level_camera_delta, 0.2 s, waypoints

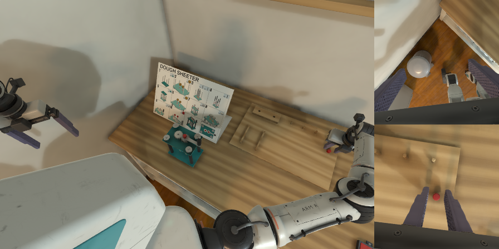R 583 852 379, 15 96 23, 84 0 -54, 32. L -523 542 322, 0 100 0, 95 0 30, 128. Base. Camera 890, -8 84 54, 100 10 0

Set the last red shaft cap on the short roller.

R501509499 B500500500
